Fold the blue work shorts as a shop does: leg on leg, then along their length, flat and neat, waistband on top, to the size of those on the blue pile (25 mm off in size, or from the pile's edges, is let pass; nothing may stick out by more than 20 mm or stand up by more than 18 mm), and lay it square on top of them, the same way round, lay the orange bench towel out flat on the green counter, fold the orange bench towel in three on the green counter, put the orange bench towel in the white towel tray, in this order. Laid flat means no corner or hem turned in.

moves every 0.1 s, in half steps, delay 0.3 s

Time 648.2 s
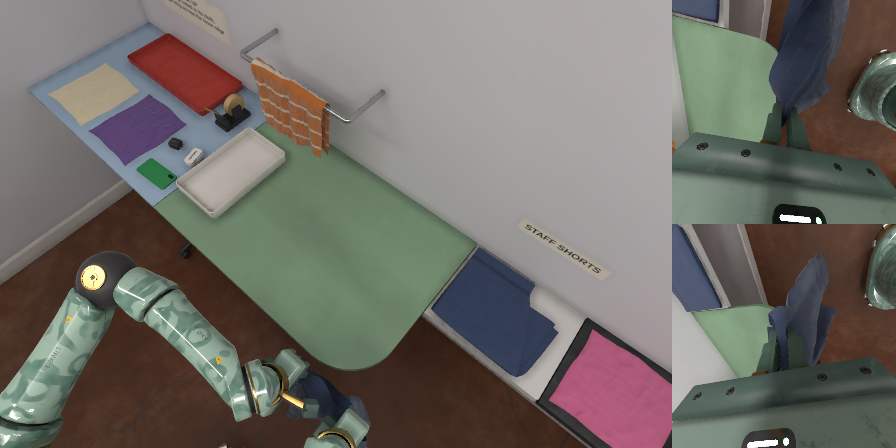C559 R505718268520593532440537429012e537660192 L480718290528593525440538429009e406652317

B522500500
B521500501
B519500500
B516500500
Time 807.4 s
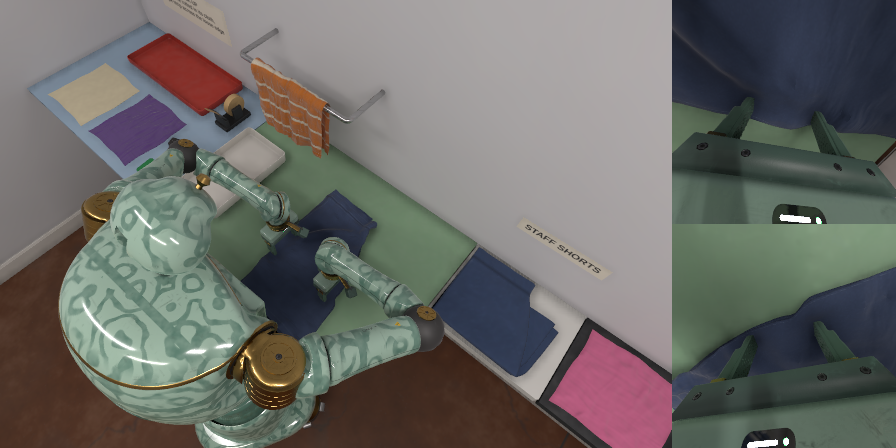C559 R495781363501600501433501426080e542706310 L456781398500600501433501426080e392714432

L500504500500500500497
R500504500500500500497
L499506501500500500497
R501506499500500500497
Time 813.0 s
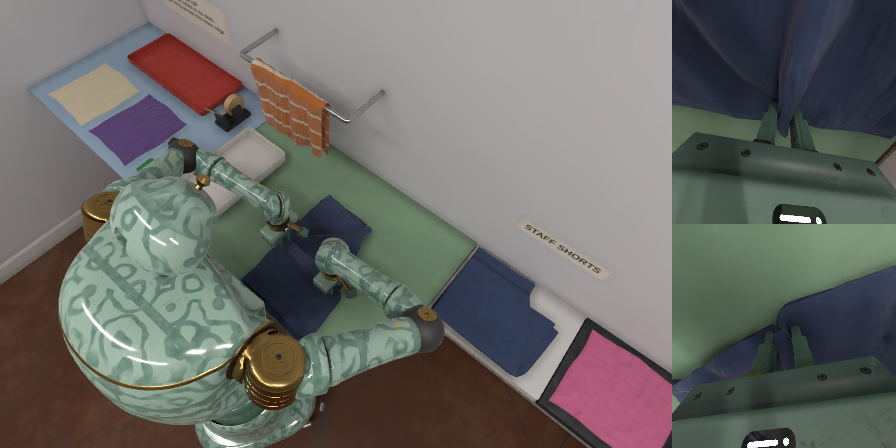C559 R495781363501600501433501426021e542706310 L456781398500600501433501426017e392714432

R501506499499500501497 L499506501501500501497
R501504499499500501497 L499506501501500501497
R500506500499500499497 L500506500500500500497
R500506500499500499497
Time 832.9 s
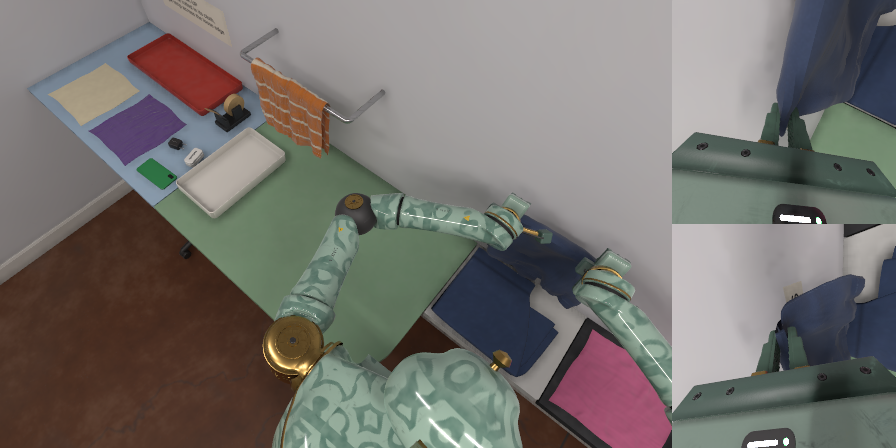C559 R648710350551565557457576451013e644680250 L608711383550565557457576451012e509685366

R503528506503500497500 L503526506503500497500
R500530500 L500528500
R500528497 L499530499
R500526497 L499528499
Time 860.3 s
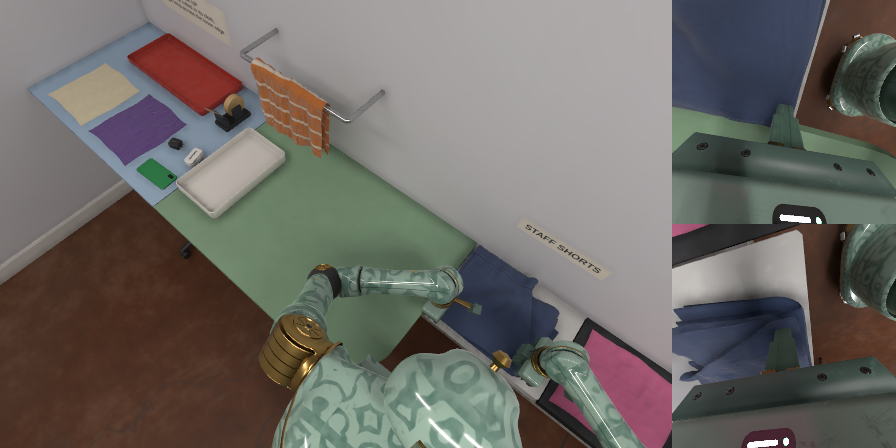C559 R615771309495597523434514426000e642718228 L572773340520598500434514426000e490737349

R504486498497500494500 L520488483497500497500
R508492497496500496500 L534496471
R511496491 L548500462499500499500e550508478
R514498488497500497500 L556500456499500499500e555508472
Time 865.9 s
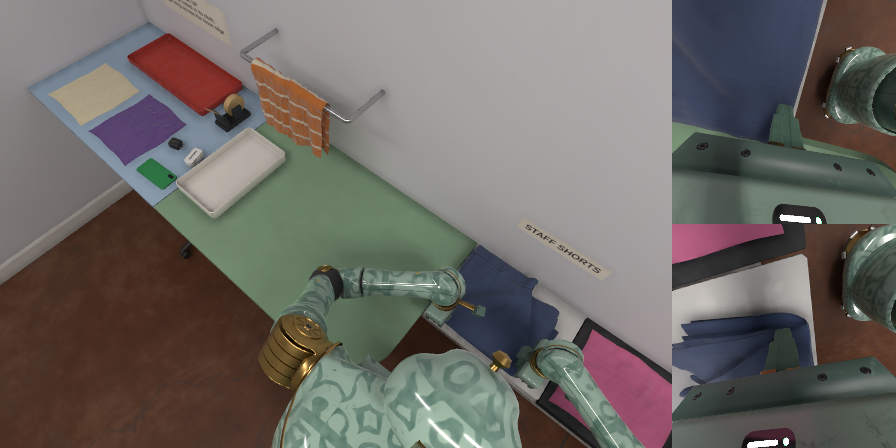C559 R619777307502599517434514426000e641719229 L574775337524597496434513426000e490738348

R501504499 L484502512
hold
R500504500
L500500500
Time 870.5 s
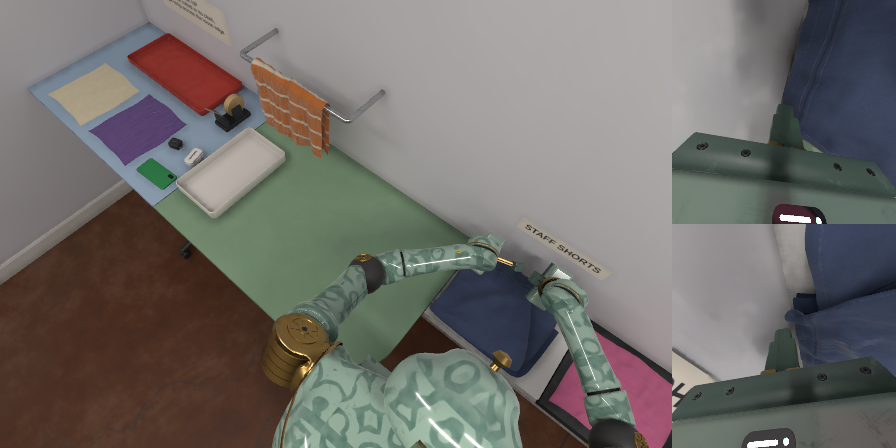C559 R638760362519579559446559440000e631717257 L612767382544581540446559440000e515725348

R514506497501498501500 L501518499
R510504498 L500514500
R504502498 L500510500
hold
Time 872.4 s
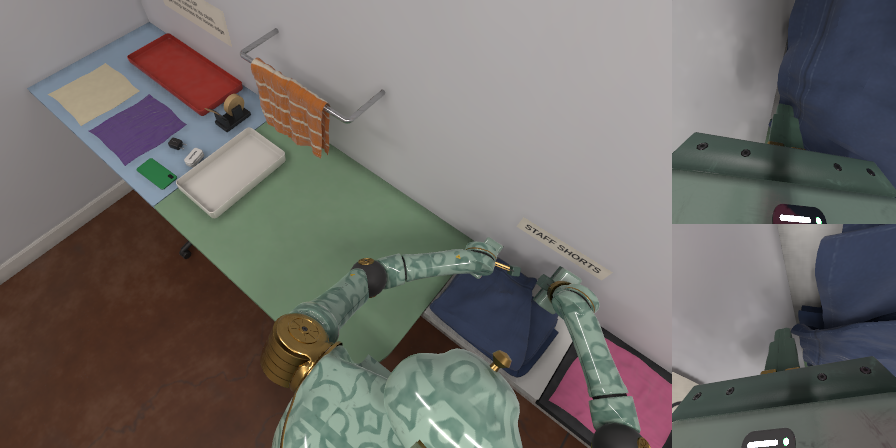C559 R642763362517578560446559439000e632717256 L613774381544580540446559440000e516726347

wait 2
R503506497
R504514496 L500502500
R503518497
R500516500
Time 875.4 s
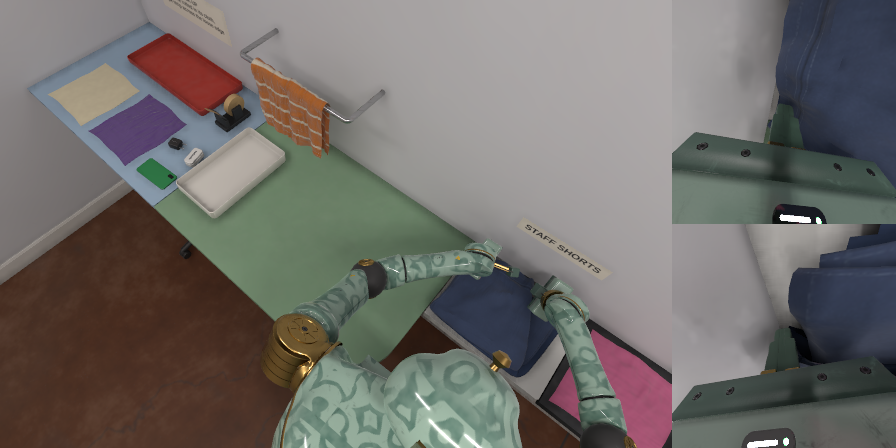C559 R644776360517578560446559439000e629722255 L612775381544580540446559440000e516726346

R511488491
R507484493
R501484496
R500486497
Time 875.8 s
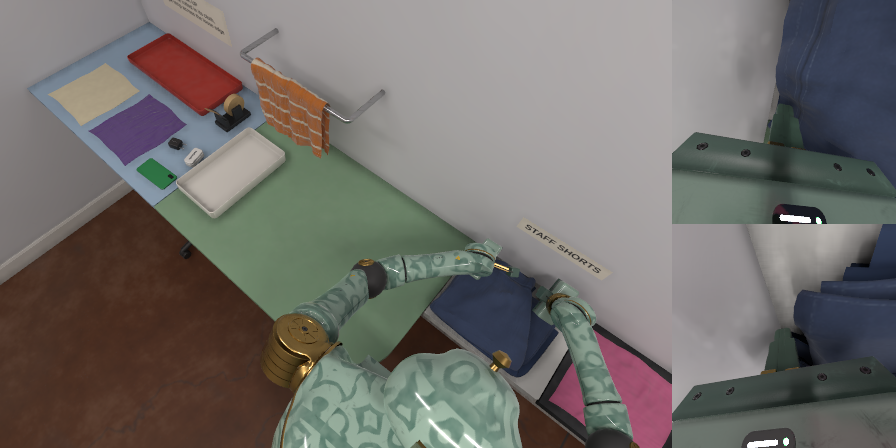C559 R647775358517578560446559439000e631721253 L612775381544580540446559440000e516726346

R500486497
R500484497
R500484497
R500484497
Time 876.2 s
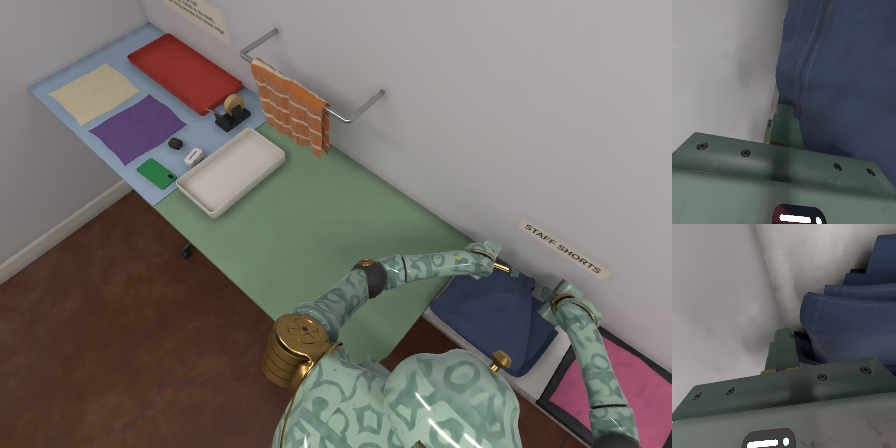C559 R647772357517578560446559439000e632720251 L612775381544580540446559440000e516726346

R500482497
R498482496
R498482496
R499480499
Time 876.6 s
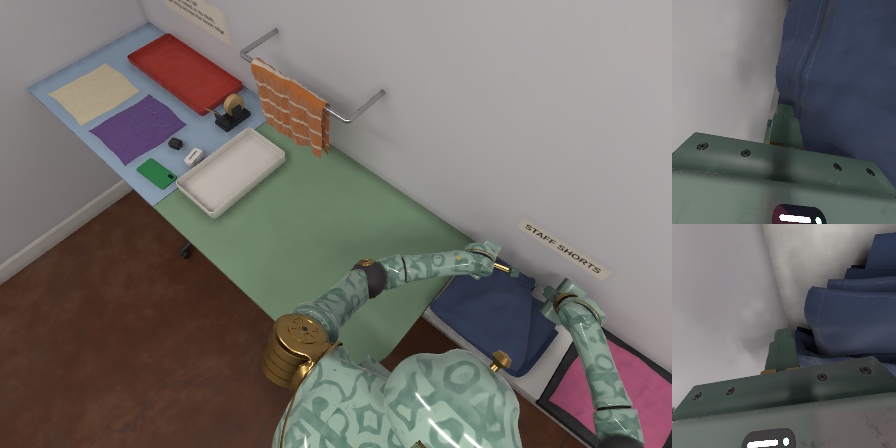C559 R648768356517578560446559439000e633719250 L612775381544580540446559440000e516726346

R499480499
R499486499
hold
hold
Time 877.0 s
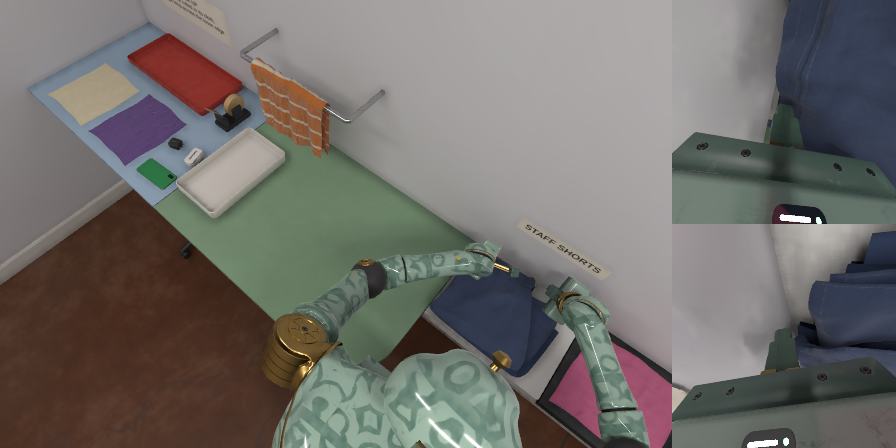C559 R647764356517578560446559439000e635718250 L612775381544580540446559440000e516726346

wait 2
R493498505
R486498512
R478500521
R471500525
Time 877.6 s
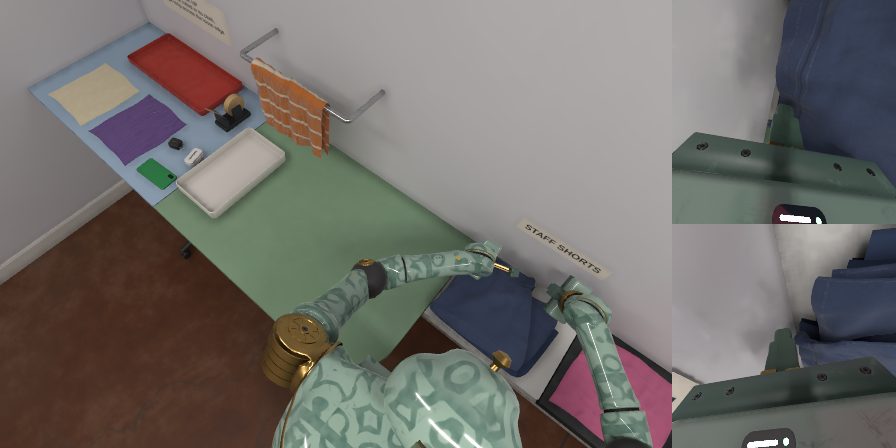C559 R647763355517578560446559439000e635718250 L612775381544580540446559440000e516726346

R467500530
R465500533
R463502534
R463506531499502499500
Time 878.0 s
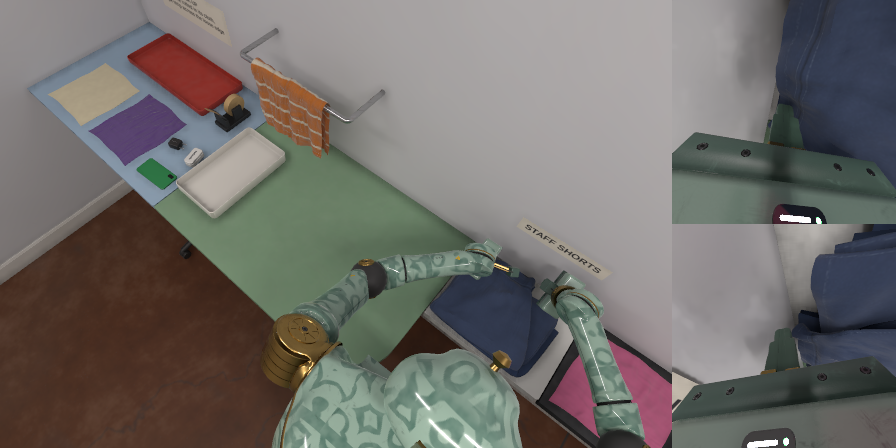C559 R642763360517578560446559439000e631718255 L612775381544580540446559440000e516726346

R467518527497504497500
R476530521
R486536512499502499500e482504516
R496536504
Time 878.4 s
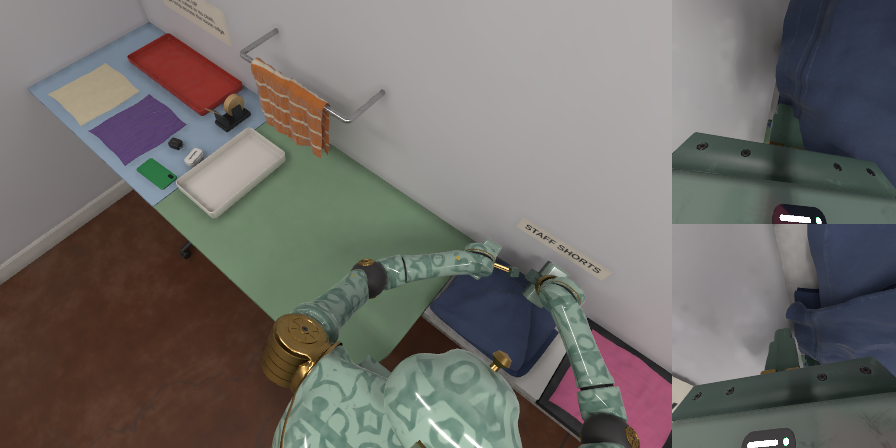C559 R634764367518578559446558439000e625718263 L612775381544580540446559440000e516726346

R500528500
R500522497
hold
R500506500
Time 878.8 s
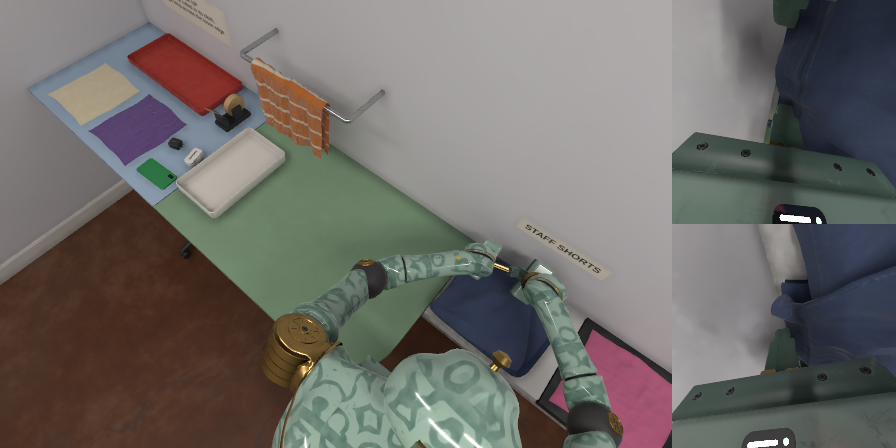C559 R632772370520579558446558439000e622720266 L612775381544580540446559440000e516727346

hold
L500504500
R501500499
R507502495
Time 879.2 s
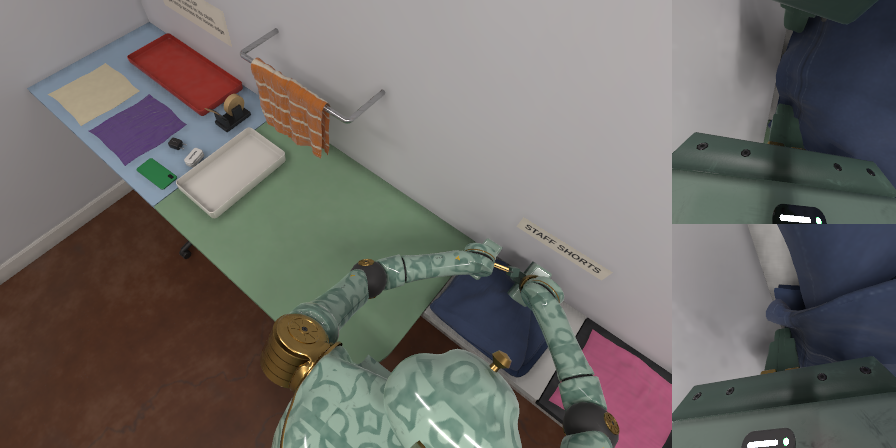C559 R632774370520579558446558440000e622720266 L612775381544580540446559440000e516727346

R512504492
R515504489
R516502488
R516502488
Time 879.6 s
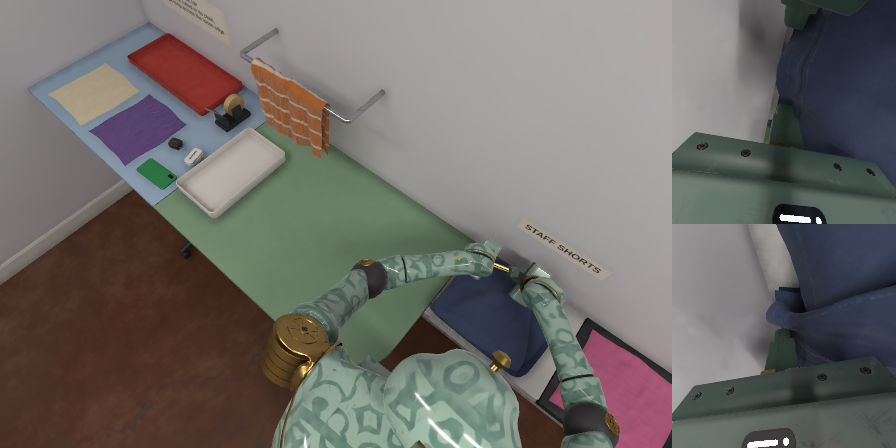C559 R633774369520579558446558440000e622720265 L613775381544580540446559440000e516727346

R515504489
R515504489
R515502489
R516502488
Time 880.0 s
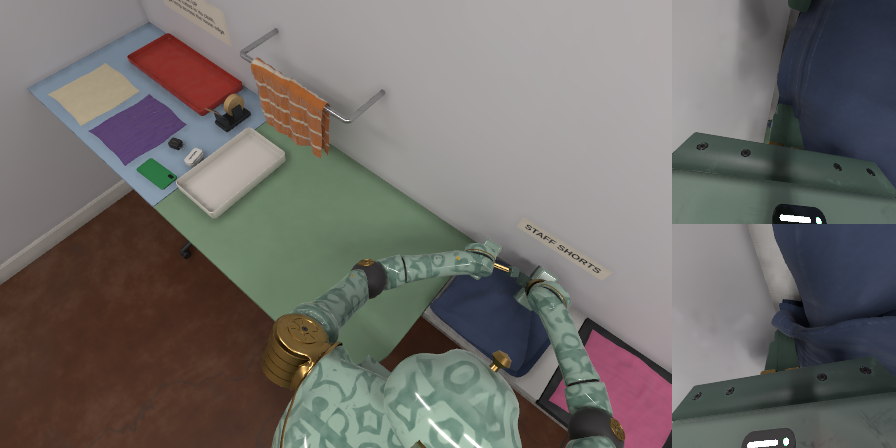C559 R636775367519579558446558440000e624721262 L613775381544580540446559440000e516727346

R514502488
R514502488
R514504488
R516504488
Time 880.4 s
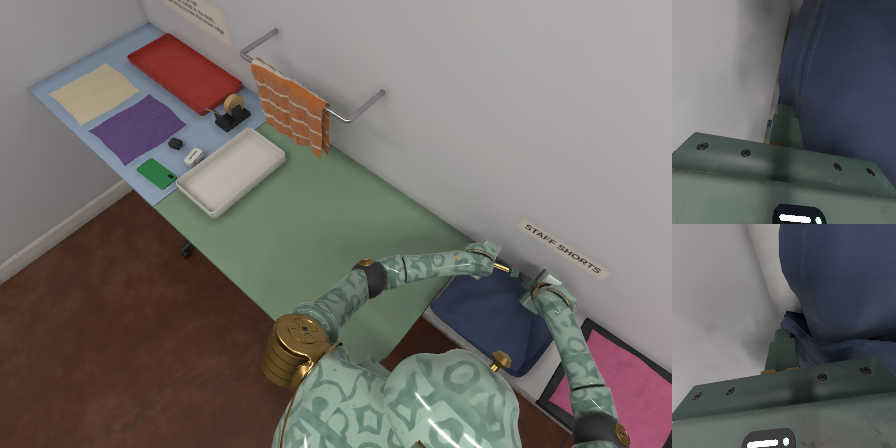C559 R639775364519579558446558440000e626721260 L613775381544580540446559440000e516727346

R515502487
R515502487
R512502490
R511500491
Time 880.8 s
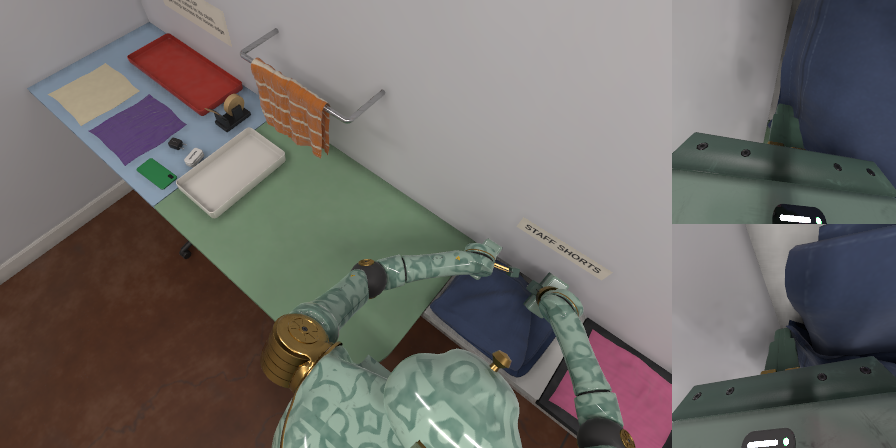C559 R643776361520579558446558440000e628721258 L613775381544580540446559440000e516727346

R511496488501498501500
R511492488503496503500 L499502499
R509488490
R507486493501498501500
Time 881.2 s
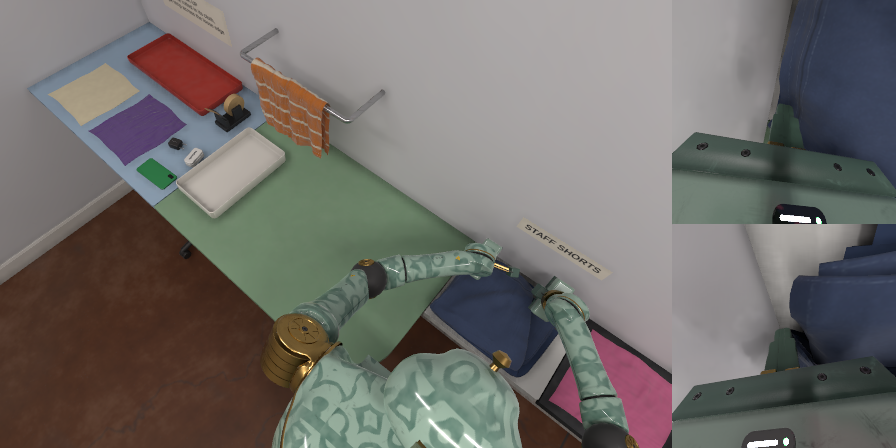C559 R645775359519579559446558439000e630721255 L613775381544580540446559440000e516727346

R501486496
R501486496
R501486493
R501484493
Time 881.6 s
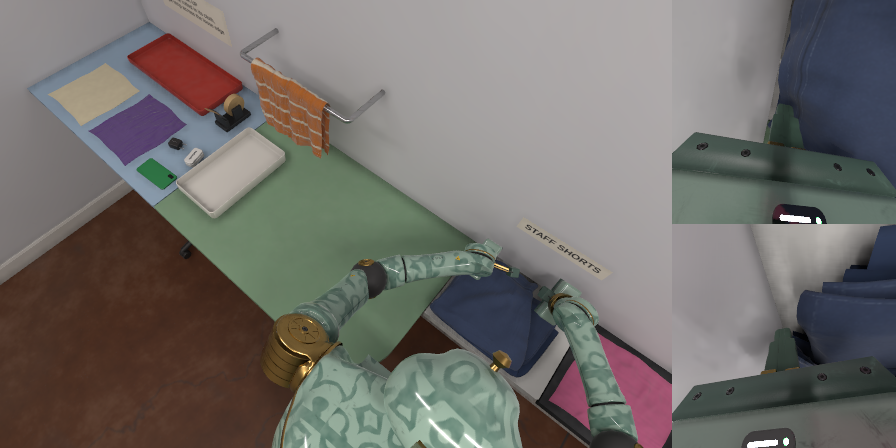C559 R647773357517578560446558439000e632720252 L612775381544580540446559440000e516727346

R500484494
R498484496
R498482493
R498480493
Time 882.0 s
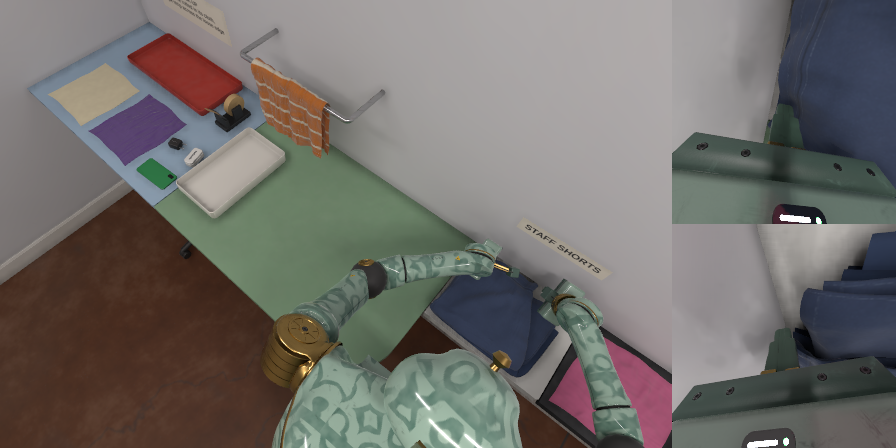C559 R647770356517578560446558439000e633719251 L612775381544580540446559440000e516727346

R497480494
R497480494
R497480494
R498488496
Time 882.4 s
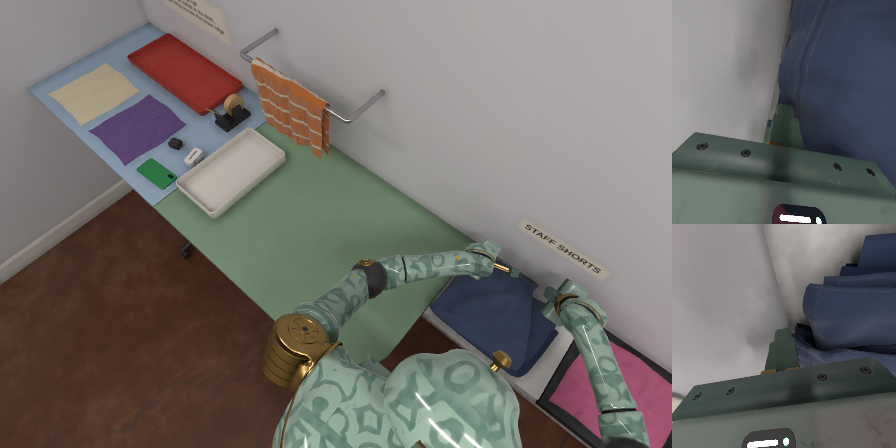C559 R647766355517578560446558439000e635718249 L612775381544580540446559440000e516727346

hold
hold
hold
hold
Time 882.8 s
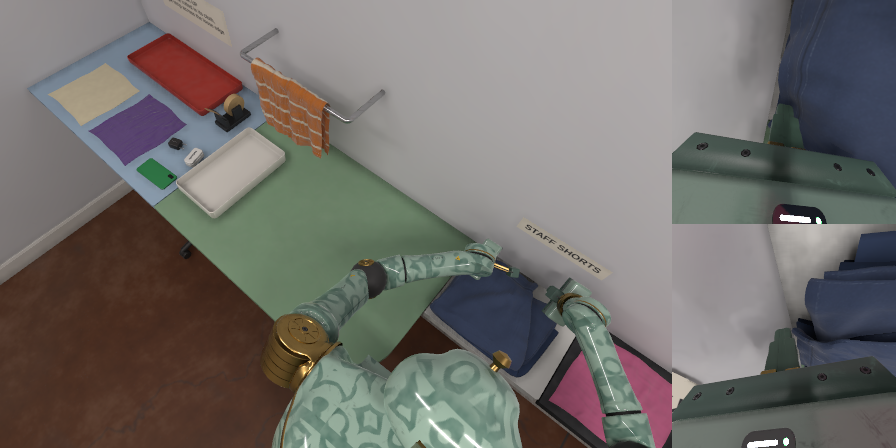C559 R646763354517578560446558439000e636717248 L612775381544580540446559440000e516727346

R494500492497500500500
R489502485494502500500
R488506478492504500500
R486510474489506501500
R489518476490504499500
R492524485494502500500
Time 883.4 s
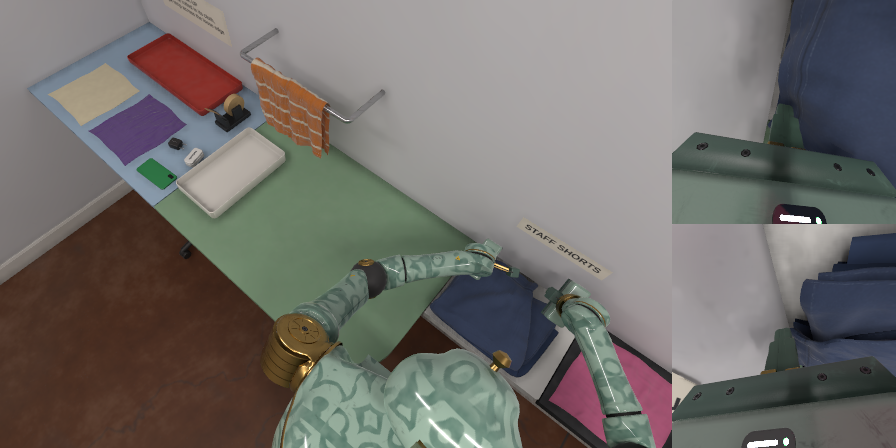C559 R645764352517580558445557438000e636717247 L612775381544580540446559440000e516727346

R495530490
R497532494
R498528496
R500520497
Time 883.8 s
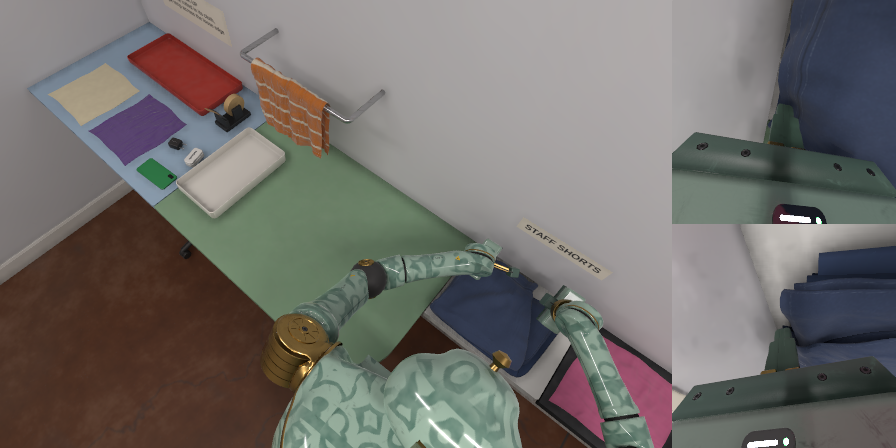C559 R643768347519583553443553437000e636719246 L612775381544580540446559440000e516727346

R500512500
hold
hold
hold
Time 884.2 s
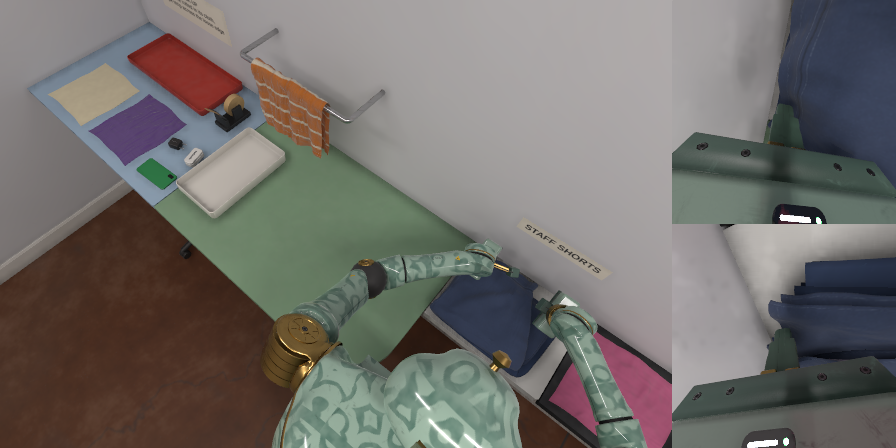C559 R643773347519583553443553437000e635721245 L612775381544580540446559440000e516727346

R505502494
R511502488
R515504487
R515504487
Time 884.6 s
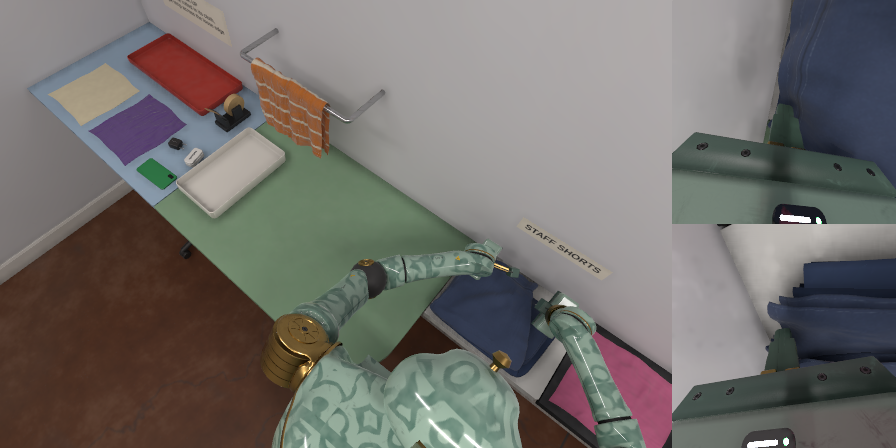C559 R643774346519583553443553437000e635721245 L612775381544580540446559440000e516727346

R516502485
R518500486
R519502485
R519502485
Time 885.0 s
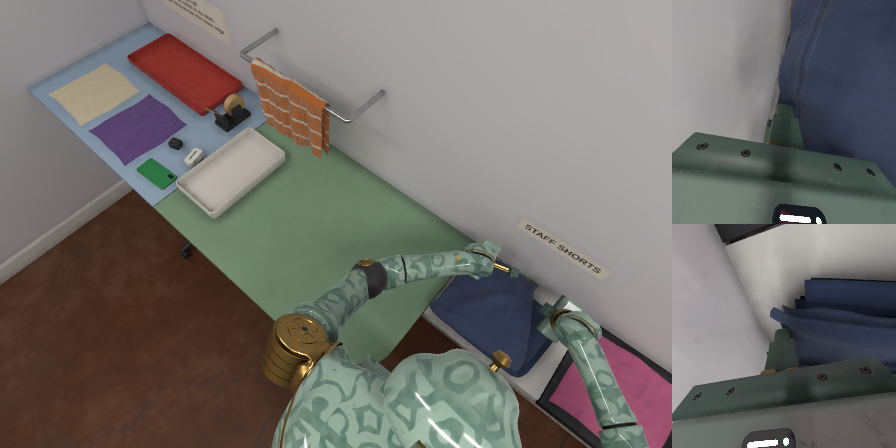C559 R646774344519583553443553437000e636721242 L612775381544580540446559440000e516727346

R516500485
R512500487
R508500491
R505500494
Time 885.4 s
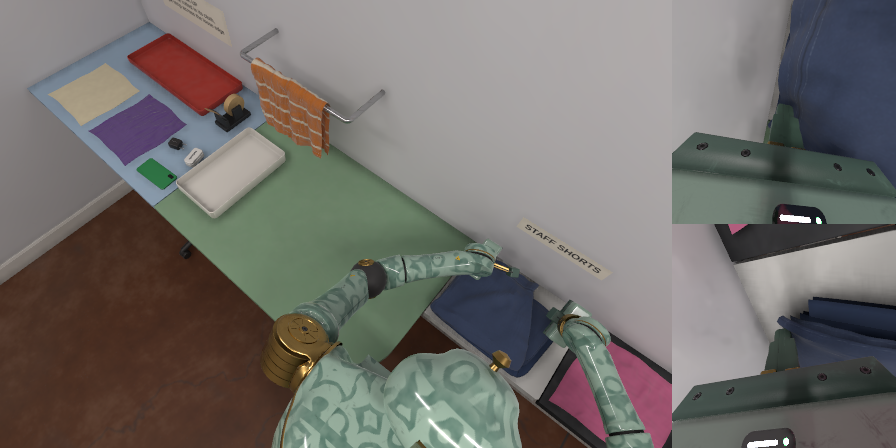C559 R650774340519583553443553437000e638720239 L612775381544580540446559440000e516727346

R503496497
R500492497
R497486497
R497484497
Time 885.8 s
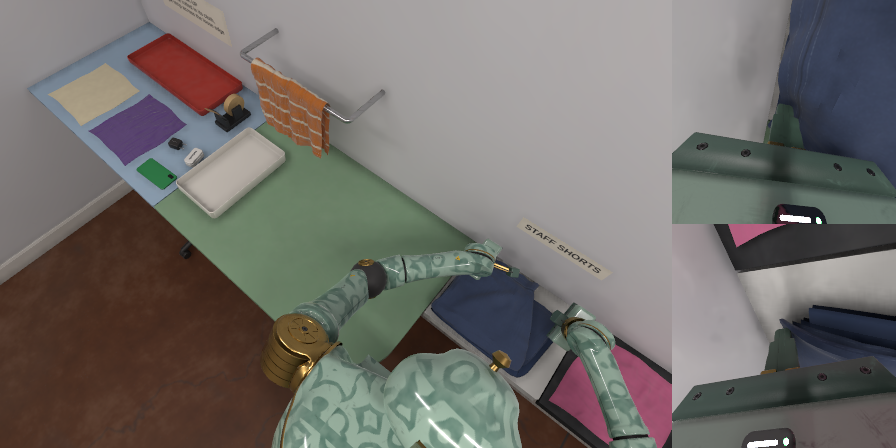C559 R651774339519583553443553437000e638720238 L612775381544580540446559440000e516727346

R500480497
R499478499
R497476497
R498474496e510482498
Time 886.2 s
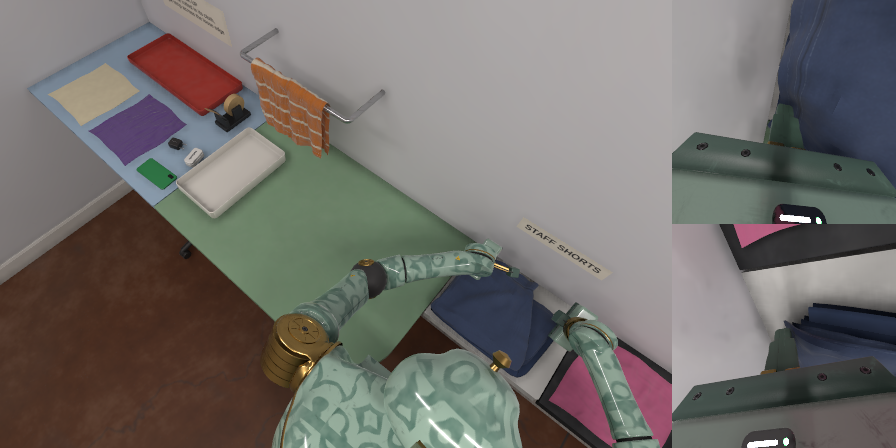C559 R651771338519583553443553437000e639719237 L612775381544580540446559440000e516727346

R497472497
R497472497
R499482499
hold
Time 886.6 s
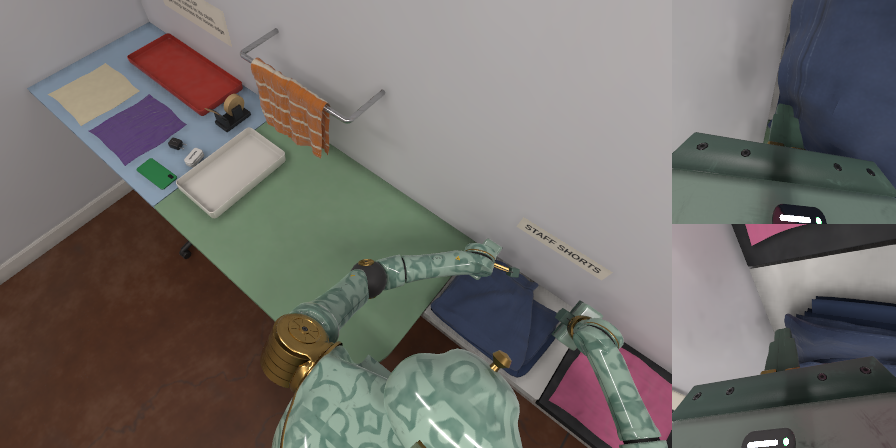C559 R650765338519583553443553437000e641716236 L612775381544580540446559440000e516726346

hold
hold
R497496497500500497500 L499490499
R493490496500502494500 L499476499501498499500
R488486495501502493500 L494458497
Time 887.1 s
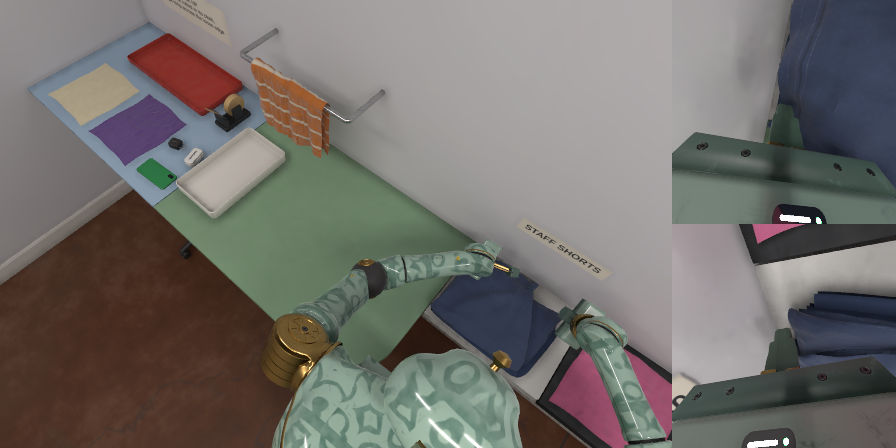C559 R650763338519583553443553437000e641715236 L612775381544580540446559440000e516727346

R485482492502502491500 L490446493503500497500
R480482487504504490500 L485448489506500497500
R474484484505504488500 L481458483507498495500
R469486477506504487500 L472466474508496497500
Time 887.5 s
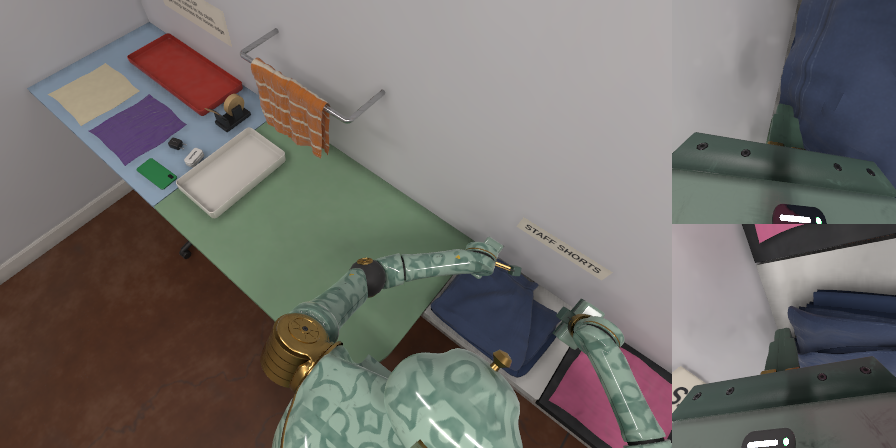C559 R649761337523582553445556438000e642715235 L612769381544580541447560440000e514726348

R465486473506504487500 L464472465510498495500
R460488469506504487500 L457476455511498494500
R459490465505504488500 L449482449510498495500
R457490464505504488500 L445484445510498495500
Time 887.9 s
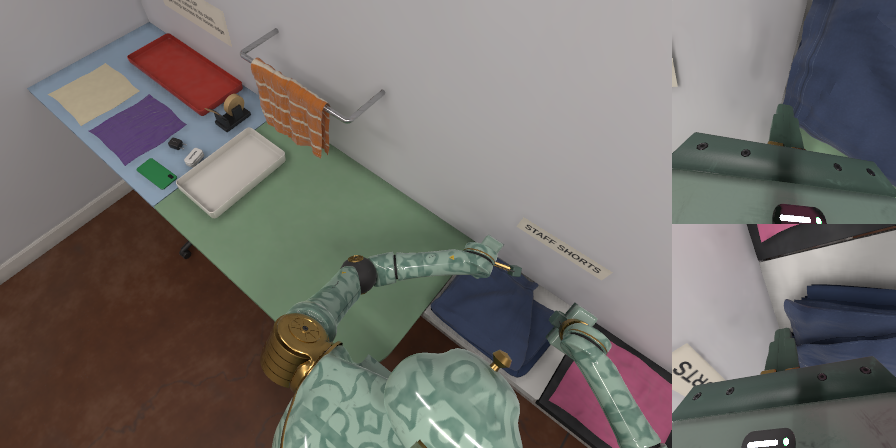C559 R643758333532577556449563442000e642716231 L607760376546576546450565443000e507729349

R456492462506504487500 L445486442511498494500
R454494461508504488500 L442490442511498494500
R454496461507504490500 L444494443510498495500e460528482
R454498461507504490500 L446498443510498495500e461526481
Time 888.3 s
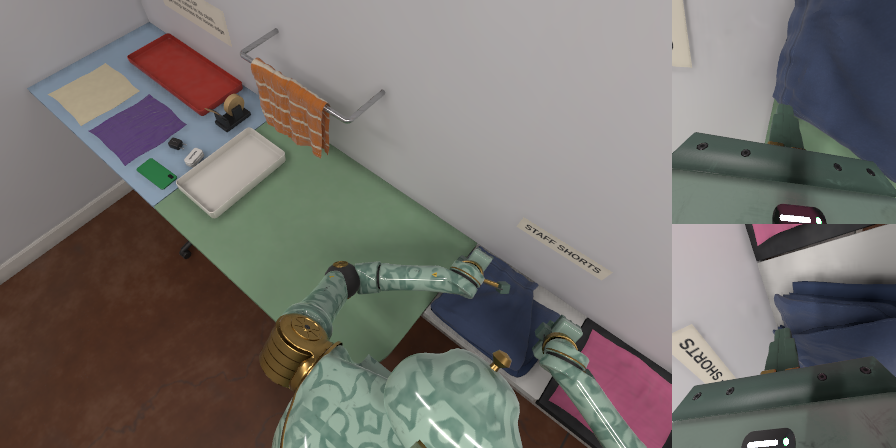C559 R634755325540571558453570447000e641720226 L595756365549570552454572447000e497737347

R453500460507504490500 L448502444510498495500e461526478
R448502456505502491500 L446506443508498494500
R445506453505502491500 L444508443508500494500
R445508453505504491500 L445510445508500494500
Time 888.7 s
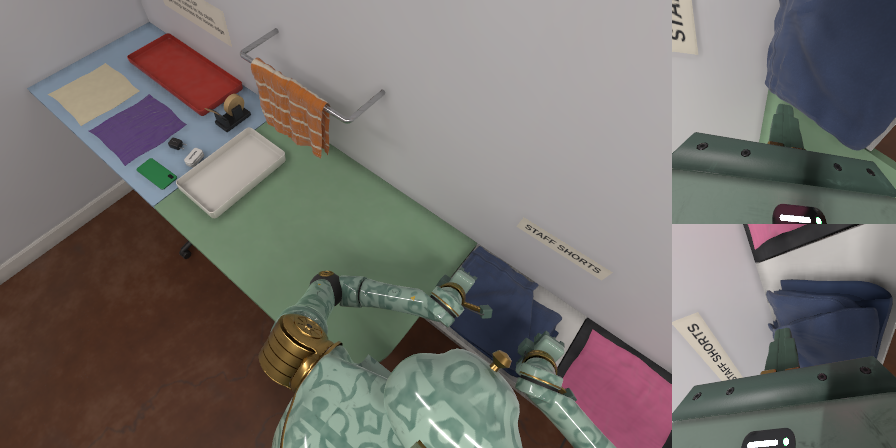C559 R623754317547564561457577452000e638725223 L583755353552564557458577452000e488743343

R448510456505504491500 L448512447508500494500
R457514461505504491500e474532487 L455514454507500495500
R467518468505502491500 L464518465507500495500
R479530476504502493500 L475530477507500495500e472498499
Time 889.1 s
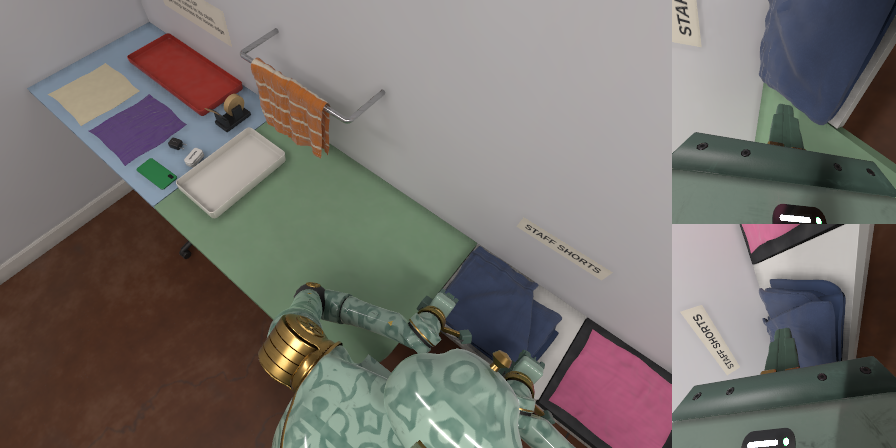C559 R612756307553558562461581457000e631734219 L571756341555557561463582457000e477748337

R488538484504502496500 L482540487504500496500
R492538490504500496500 L490538493503500497500
R496530496 L494530497504500498500
R497518497 L499516499
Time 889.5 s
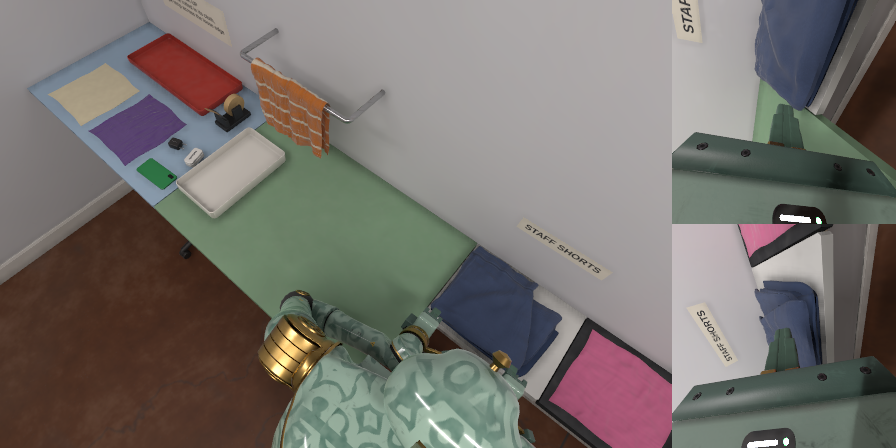C559 R605761300557552563466585461000e628738216 L564761334557552564466585461000e470748336

L499506499500500500500
hold
hold
L500498500e505498507
